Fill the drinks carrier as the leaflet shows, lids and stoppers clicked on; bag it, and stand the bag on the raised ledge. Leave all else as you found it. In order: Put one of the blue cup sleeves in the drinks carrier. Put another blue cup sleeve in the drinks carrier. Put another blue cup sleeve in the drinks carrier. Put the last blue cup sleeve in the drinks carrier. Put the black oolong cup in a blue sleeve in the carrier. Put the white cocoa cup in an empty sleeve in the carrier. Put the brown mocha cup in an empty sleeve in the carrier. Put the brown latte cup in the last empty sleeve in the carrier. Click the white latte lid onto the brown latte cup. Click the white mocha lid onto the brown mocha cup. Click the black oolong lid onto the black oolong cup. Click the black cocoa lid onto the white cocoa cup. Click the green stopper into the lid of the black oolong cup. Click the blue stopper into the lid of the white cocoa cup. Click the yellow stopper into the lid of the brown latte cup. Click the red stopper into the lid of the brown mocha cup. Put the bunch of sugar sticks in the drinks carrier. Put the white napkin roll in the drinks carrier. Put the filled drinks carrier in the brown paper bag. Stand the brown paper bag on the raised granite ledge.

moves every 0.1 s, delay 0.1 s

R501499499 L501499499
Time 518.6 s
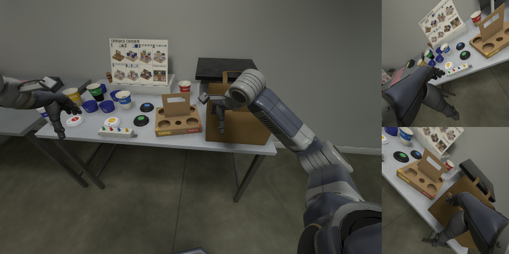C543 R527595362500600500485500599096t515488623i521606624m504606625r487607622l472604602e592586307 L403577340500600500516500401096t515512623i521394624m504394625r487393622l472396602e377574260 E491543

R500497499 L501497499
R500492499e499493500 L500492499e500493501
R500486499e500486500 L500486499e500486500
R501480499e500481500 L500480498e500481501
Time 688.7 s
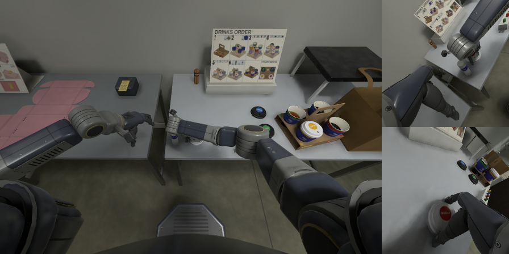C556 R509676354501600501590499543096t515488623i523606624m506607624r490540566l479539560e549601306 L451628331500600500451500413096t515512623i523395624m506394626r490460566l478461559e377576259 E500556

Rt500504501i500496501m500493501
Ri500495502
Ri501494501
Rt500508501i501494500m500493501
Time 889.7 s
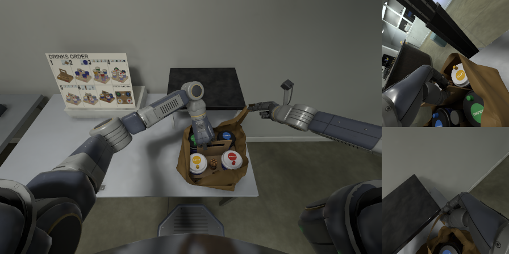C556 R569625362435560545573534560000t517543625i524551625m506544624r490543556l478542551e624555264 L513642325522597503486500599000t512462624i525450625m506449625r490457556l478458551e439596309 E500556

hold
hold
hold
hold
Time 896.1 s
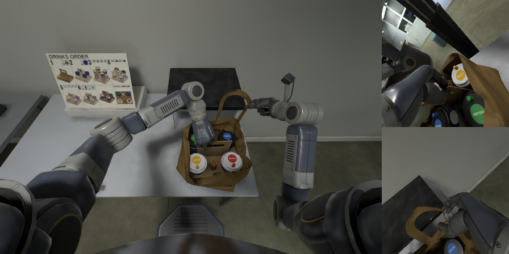C556 R566617359434560545573534560029t515525624i524568625m506569625r490540566l479539559e576626257 L514642325522597503486500599000t512462624i524450625m506448625r490457556l478458551e440596309 E500556

R519486479501492495500t500501500
R515492480501488493500 L496505499
R509498481502485492500
R506501482503485491500
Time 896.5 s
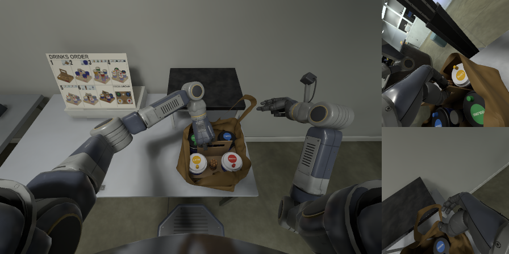C556 R574611350434564539567528568027t515526624i524568625m506568625r490540566l479539559e579626256 L514642325522597503486500599000t512462624i524450625m506448625r490457556l478458551e439596309 E500556

R505502482502485491500
R505502482502484491500
R506502483502484491500
R506502483502485492500
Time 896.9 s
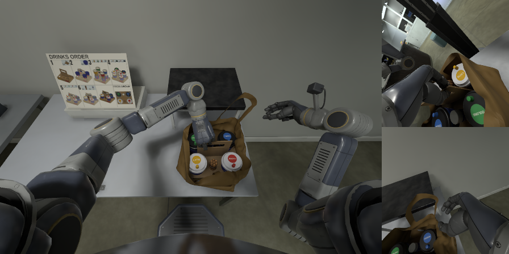C556 R577613342435572526552517583027t515526624i524568625m506568625r490540566l479539559e579626253 L514642325522597503486500599000t512462624i524450625m506448625r490457556l478458551e439596309 E500556

R505502482502485492500
R505502482502484491500
R505502482502484491500
R504503482502485491500
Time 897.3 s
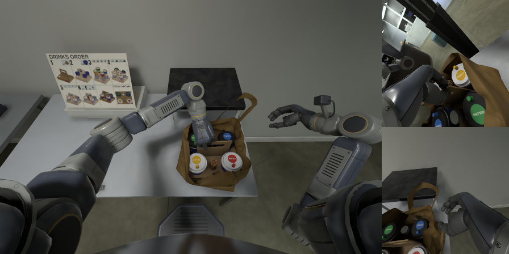C556 R581614334441579513533509594027t515526624i524568625m506568625r490540566l479539559e581625251 L514642325522597503486500599000t512462624i524450625m506448625r490457556l478458551e439596309 E500556

R503504482502485491500
R500505481502484491500
R497506481502484491500
R492509481502485491500 L496505498
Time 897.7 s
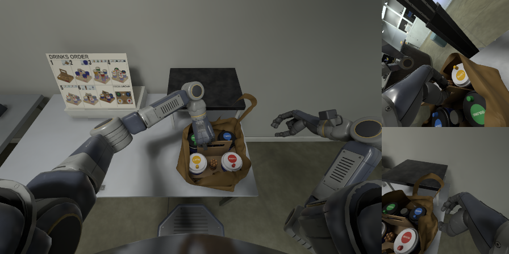C556 R583617326450587503510503599027t515526624i524568625m506568625r490540566l479539559e581625248 L514642325522597503486500599000t512462624i524450625m506448625r490457556l478458551e439596309 E500556

R486513480502485491500
R481516479502484492500
R479517479502484492500 Lt512462478i495518490
R479517479502485491500
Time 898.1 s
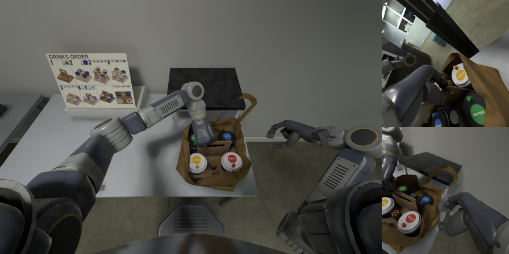C556 R578623317463593495486499599027t515526624i524568625m506568625r490540566l479539559e574628245 L514642325522597503486500599000t512462624i524450625m506449625r490457556l478458551e439596309 E500556

R479517479502485491500
R486511486501490494500
R494503494
hold
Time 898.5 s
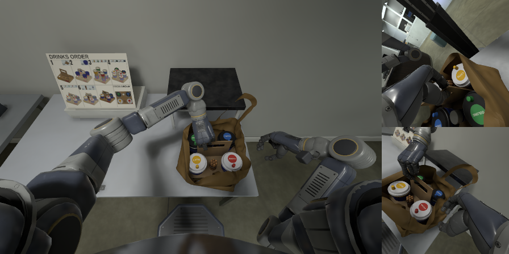C556 R571630309475597492467499594027t515526624i524568625m506568625r490540566l479539559e562631242 L514642325522597503486500599000t512462624i522450625m506449625r490457556l478458551e440596309 E500556

L497505499
hold
hold
R498500500
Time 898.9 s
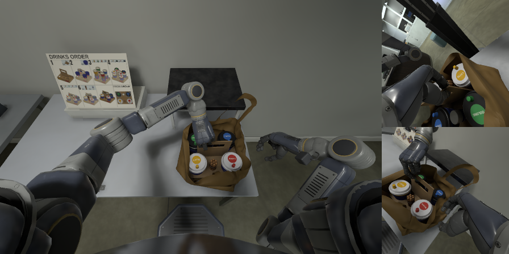C556 R571630309475597491466500594027t515526624i524568625m506568625r490540566l479539559e561631242 L514642325522597503486500599000t512462624i522450625m506449625r490457556l478458551e440596309 E500556

R499501500
hold
hold
hold
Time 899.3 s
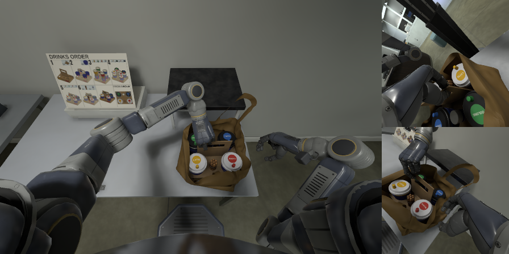C556 R571630309475596491466500594027t515526624i524567625m506568625r490540566l479539559e561631242 L514642325522597503486500599000t512462624i522450625m506449625r490457556l478458551e440596309 E500556

Lt511462479i496517491m498519488
hold
hold
hold
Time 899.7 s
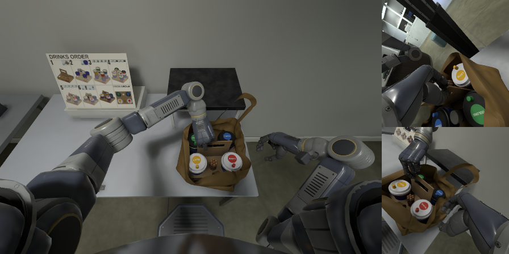C556 R571630309475596491467500594027t515526624i524567625m506568625r490540566l479539559e561631243 L514642325522597503486500599000t512462624i524451625m506449625r490457556l478458551e440596309 E500556

Li494516492
hold
hold
L496503498
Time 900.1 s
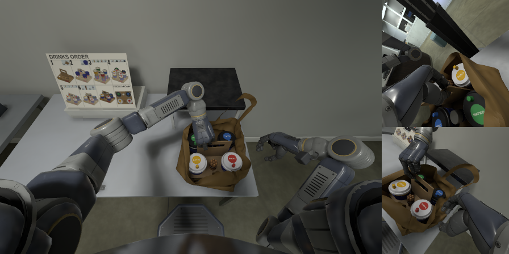C556 R571630309475596491467500594027t515526624i524568625m506568625r490540566l479539559e561631242 L514642325522597503486500599000t512462624i524450625m506449625r490457556l478458551e440596309 E500556

L496502498
hold
hold
hold
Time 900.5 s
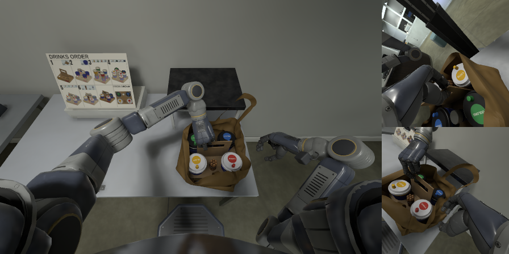C556 R571630309475596491467500594027t515526624i524568625m506568625r490540566l479539559e561631242 L514642325522597503486500599000t512462624i524450625m506448625r490457556l478458551e440596309 E500556

L497503499
R498500499e496495498 Le501497499
Re490491497 Le501493498
R499500499e486488499 Le501492497
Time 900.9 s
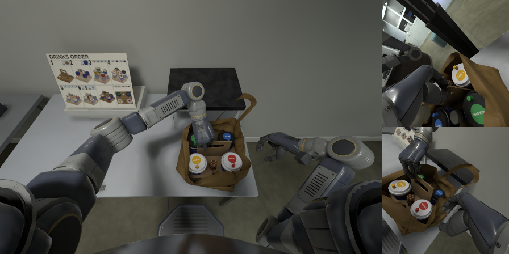C556 R571631309475596491466500594027t515526624i524567625m506568625r490540566l479539559e561631242 L513643325522598503486500599000t512462624i524450625m506448625r490457556l478458551e440596309 E500556

Re485487500 Le501491497
Re484484499 Le502489496
R499500499e483482499 Le503488496
Re482481500 Le503487496
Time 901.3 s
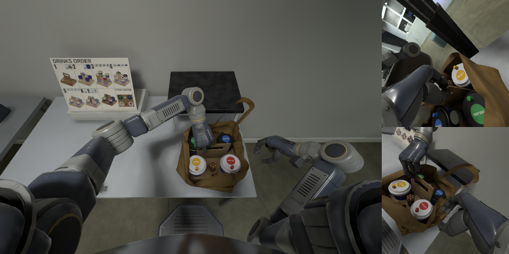C556 R571638309475596491466500594027t515526624i524568625m506568625r490540566l479539559e554631242 L514649325522598503487500599000t512462624i524450625m506448625r490457556l478458551e440598308 E500556

Re483480501 Le503486496
Re484479501 Le504486496
Re486479501 Le504485496
Re487479501 Le504485497
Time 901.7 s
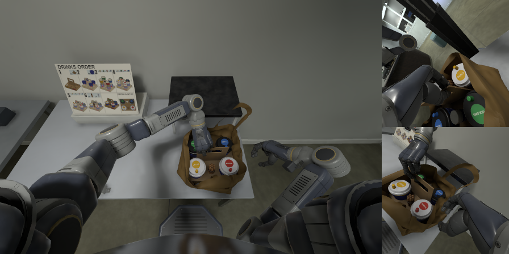C556 R571647309475596491466500594027t515526624i524568625m506568625r490540566l479539559e546631242 L514658325522598503486500599000t512462624i524450625m506448625r490457556l478458551e442601306 E500556

Re489479501 Le505485497
R499499499e491480500 Le505486497
Re493483500 Le505488497
R499499499e494486501 Le504490498
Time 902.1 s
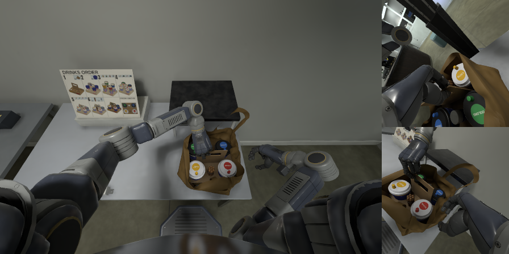C556 R571655309475596491466500594027t515526624i524568625m506568625r490540566l479539559e541630242 L514667325522598503486500599000t512462624i524450625m506448625r490457556l478458551e444602305 E500556

Re496489501 L497502499e503492498
Le503495498
hold
hold
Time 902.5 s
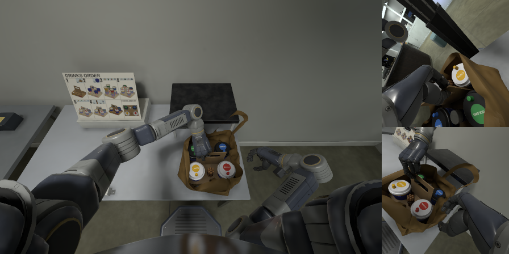C556 R571660309475596491466500594027t515526624i524568625m506568625r490540566l479539559e539630243 L514671325522598503486500599000t512462624i524450625m506448625r490457556l478458551e446603304 E500556

hold
hold
R498501498503493499500t500498500i500502500m500502500
R496504496506487498500
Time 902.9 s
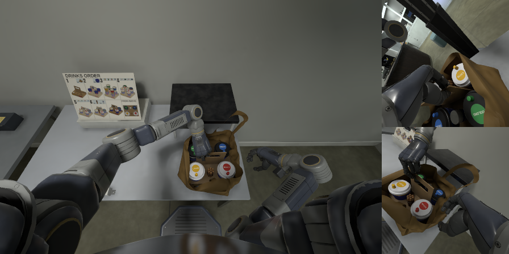C556 R571660309475596491466500594027t515526624i524568625m506568625r490540566l479539559e539630243 L514672325522598503486500599000t512462624i524450625m506448625r490457556l478458551e446604304 E500556

R496506496506485499500m500501500
R496506496506484499500
R497506495506484498500
R496506495506485498500
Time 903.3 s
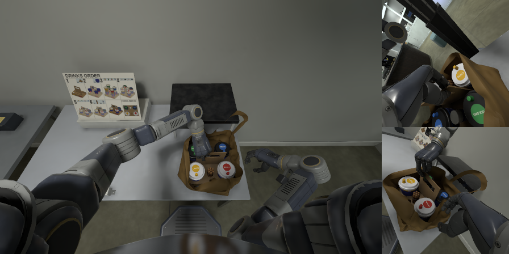C556 R570663307479598495446493584030t515524624i524569625m506569625r490540566l479539559e541630242 L514671325522598503486500599000t512462624i524450625m506448625r490457556l478458551e446604304 E500556

R496506495505485499500
R497506496505485499500
R497506496506485499500
R496507496506485499500
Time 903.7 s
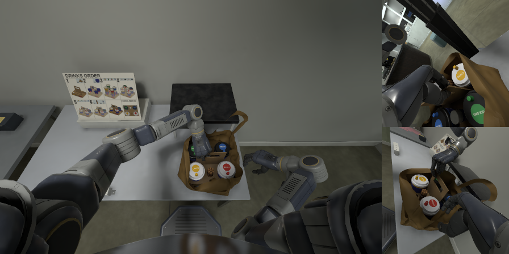C556 R569666306482598499428488568030t515524624i524569625m506569625r490540566l479539559e544631242 L514671325522598503486500599000t512462624i524450625m506448625r490457556l478458551e446604304 E500556

R496508495506485498500
R496509495506485498500
R497512496506486499500
R497516496505488499500
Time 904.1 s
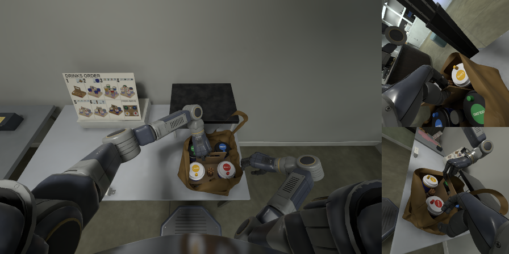C556 R568670305484599504414484548030t515524624i524569625m506569625r490540566l479539559e546631242 L514671325522598503486500599000t512462624i524450625m506448625r490457556l478458551e446604304 E500556

R498518497503493499500
R499517499501497500500
R499510499
hold
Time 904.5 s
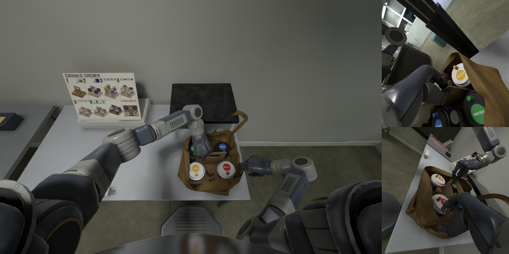C556 R567678304484598507409482537030t515524624i524569625m506569625r490540566l479539559e548631242 L514671325522598503486500599000t512462624i524450625m506448625r490457556l478458551e446604304 E500556

hold
hold
R499504499
R499509499
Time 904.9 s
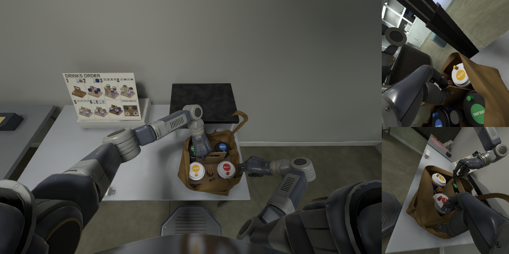C556 R567678304484598507409482536030t515524624i524569625m506569625r490540566l479539559e548631242 L514671325522598503486500599000t512462624i524450625m506448625r490457556l478458551e446604304 E500556

R499511499500500499500
R499510499
R499510499
R499510499
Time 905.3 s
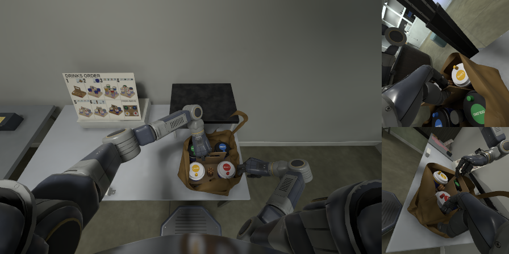C556 R567683304484599507408483536030t515524624i524569625m506569625r490540566l479539559e547631242 L514672325522598503486500599000t512462624i524450625m506448625r490457556l478458551e446604304 E500556

R499510499500501500500
R499509499
R499505499
hold
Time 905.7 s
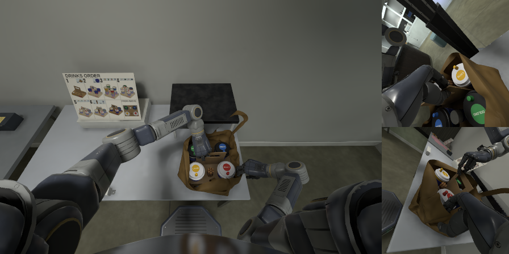C556 R567688304484598507409483537030t515524624i524569625m506569625r490540566l479539559e548631242 L514672325522598503486500599000t512462624i524450625m506448625r490457556l478458551e446604304 E500556

hold
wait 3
Rt500502500i500499500m500499500
Rt500505500i500495500m500495500
hold
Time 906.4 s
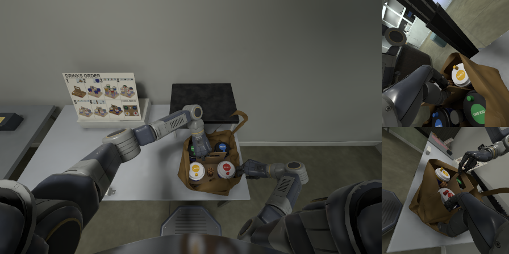C556 R567688304484599507409483537029t515525624i524569625m506569625r490540566l479539559e548631242 L514672325522598503486500599000t512462624i524450625m506448625r490457556l478458551e446604304 E500556

Rt500504500i500495500m500495500
Rt500504500i500495500m500495500
Ri500495500m500495500
Rt500504500i500495500m500495500
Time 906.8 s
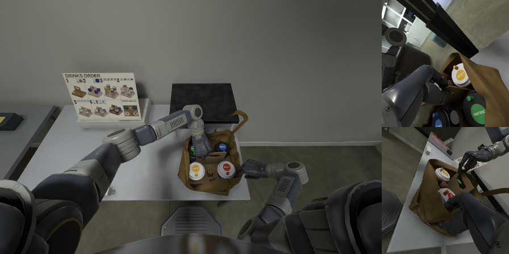C556 R567688304484599507409483537016t515531624i524562625m506562625r490540566l479539559e548631242 L514672325522598503486500599000t512462624i524450625m506448625r490457556l478458551e446604304 E500556

Rt500504500i500495500m500495500
Rt500504500i500495500m500495500
Rt500504500i500494500m500495500
Rt500504500i500494500m500495500
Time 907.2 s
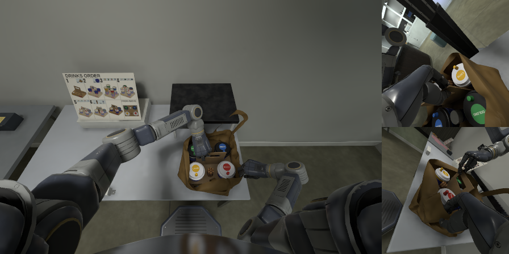C556 R567688304484599507409483537005t515535624i524556626m506556625r490540566l479539559e548631242 L514672325522598503486500599000t512462624i524450625m506448625r490457556l478458551e446604304 E500556

Rt500504500i500494500m500494500
Rt500504500i499494499m500494500
Rt500505500i499494498m500495499
Rt500507500
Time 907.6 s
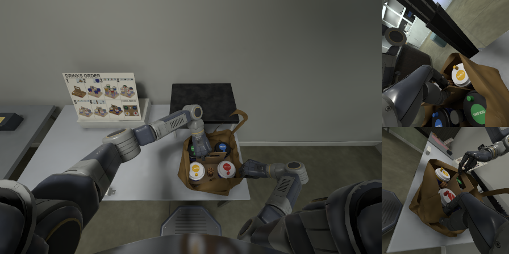C556 R567688304484599507409483537000t515538625i524551626m507550626r490540566l479539559e548631242 L514672325522598503486500599000t512462624i524450625m506448625r490457556l478458551e446604304 E500556

Rt500512496i498493498m499493497r500500499
Rt502527488i495486494m498485492r500500497l500500498
Rt505540477i492479489m496478486l501500497
Rt506543476i492481490m497478486r500500497
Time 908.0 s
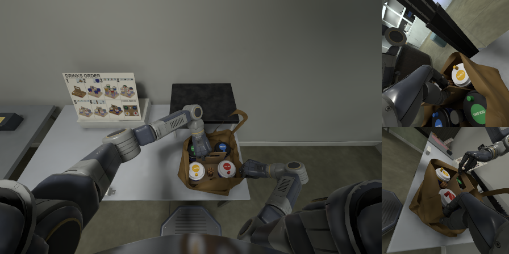C556 R567688304484599507409483537000t515538625i524547625m506549626r490540564l478539558e548631242 L514672325522598503486500599000t512462624i524450625m506449625r490457556l478458551e446604304 E500556

Rt506542476r500500497l501501497
Rr500500497
Rt506542476r500500497l500500498
Rm497480486r500501497l500500498
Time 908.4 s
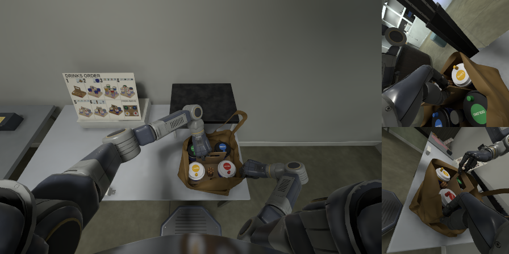C556 R567688304484599507409483537000t515539625i524547625m507548626r490540560l479540555e548631242 L514671325522598503486500599000t512462624i524450625m506449625r490457556l478458551e446604304 E500556

Rl500501498
Rr500501498l500501498
R500499498r500501498
R500499496l500501499
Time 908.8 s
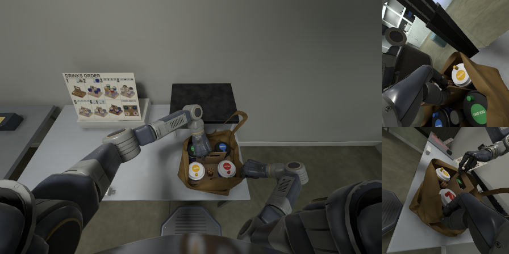C556 R567688304484599507409483537000t514540625i524547625m506548626r490541558l479541552e548631242 L514672325522598503486500599000t512462624i524450625m506449625r490457556l478458551e446604304 E500556

R500499494r500501499l500501499
R500498493r499501499
R500498494r499501499
R500499494 Lt509462479m498520487
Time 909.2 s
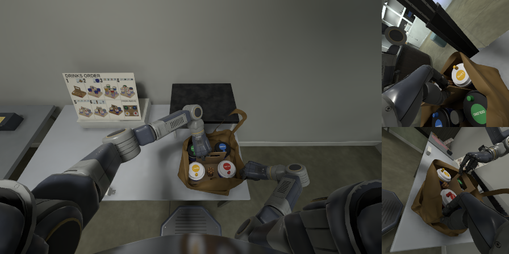C556 R567688301484599507409483537000t514540625i524547625m506548626r490542556l478542551e546631242 L514671325522598503486500599000t512462624i524450625m506449625r490457556l478458551e446604304 E500556

R500499493r500501500
R500498493
R500498493
R499498493
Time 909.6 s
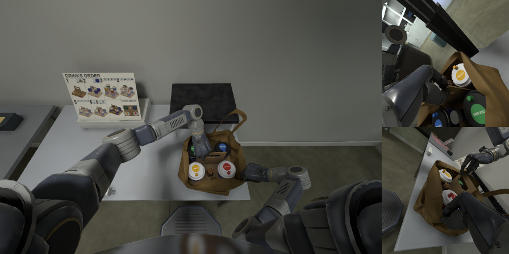C556 R567688299484598507409483537000t514540625i524546624m506548626r490543556l478542551e544631242 L514671325522598503486500599000t512462624i524450625m506449625r490457556l478458551e446604304 E500556

R499498493499501500500
R499499493
R500499493500501500500
R500498493500502499500
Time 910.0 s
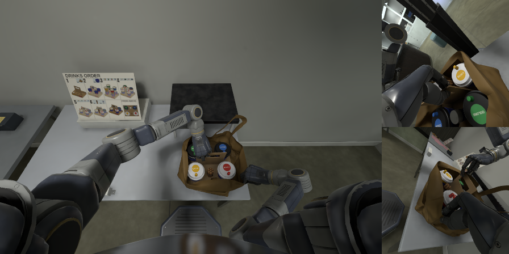C556 R567688297484598507409483538000t514540625i524546624m506548626r490543556l478542551e542631242 L514671325522598503486500599000t512462624i524450625m506448625r490457556l478458551e446604304 E500556

R500498493
R500498493499502500500
R500498493500503500500
R499499493500503500500
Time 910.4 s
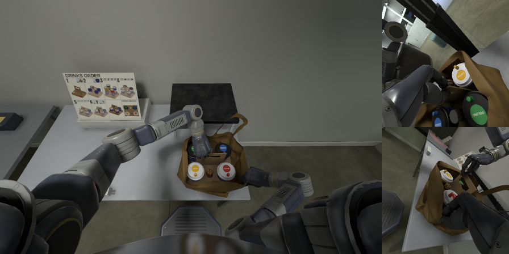C556 R567687294485599508411483541000t514540625i524546624m506548626r490543556l478542551e539630243 L514671325522598503487500599000t512461624i524450625m506448625r490457556l478458551e446604304 E500556

R499499493499503500500
R499498493499504500500e494498498
R498498493500504500500e493497497
R498498493500504500500
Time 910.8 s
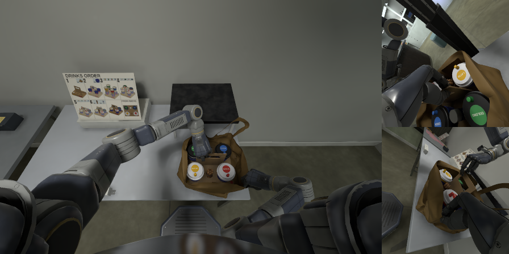C556 R567687292485599508413483546000t514540625i524546624m506548626r490543556l478542551e536629243 L514672325522598503487500599000t512461624i524450625m506448625r490457556l478458551e446604304 E500556

R499499492499505500500 Lt510463480
R500500499500500500500 L499498499500500500500
hold
R500499501
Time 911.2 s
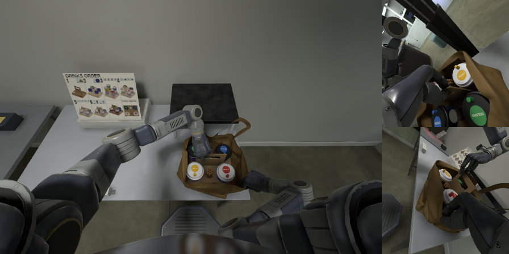C556 R566688291485598509414483548000t514540625i524546624m506548626r490543556l478542551e533629243 L514671324522598502487500599000t512462624i524451625m506448625r490457556l478458551e446604304 E500556

hold
hold
hold
hold
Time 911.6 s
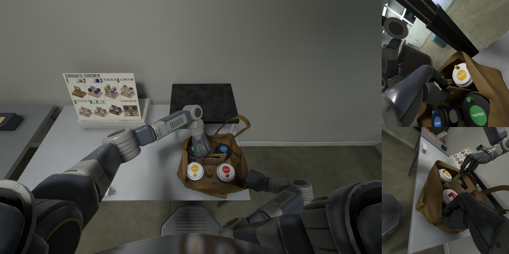C556 R566688291485598509414483548000t514540625i524546624m506548626r490543556l478542551e534629242 L513672324522598502487501599000t512462624i524451625m506448625r490457556l478458551e446604304 E500556

R500499499
hold
hold
hold
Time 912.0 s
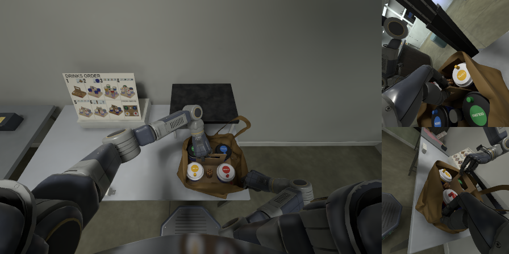C556 R566688291485598509414483548000t514540625i524546624m506548626r490543556l478542551e534629242 L513672324522598502487501599000t512462624i524451625m506448625r490457556l478458551e446604304 E500556

hold
hold
hold
hold
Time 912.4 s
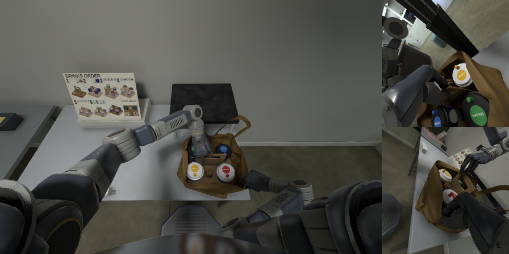C556 R566688291485598509414483548000t514540625i524546624m506548626r490543556l478542551e534629242 L513672324522598502487501599000t512462624i524451625m506448625r490457556l478458551e446604304 E500556

hold
hold
R499497498 Lt511463480i495515492m498521486
R499494498
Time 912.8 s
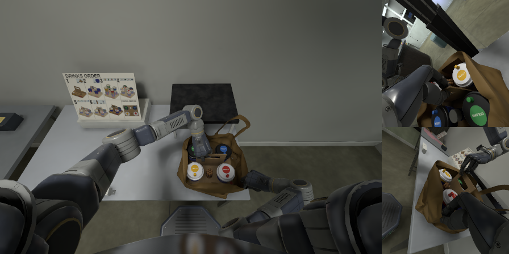C556 R566687291485598509414483548000t514540625i524546624m506548626r490543556l478542551e534629242 L513672324522598502487501599000t512462624i524451625m506448625r490457556l478458551e446604304 E500556

R498493498
R498493498
R499493498
R499492498
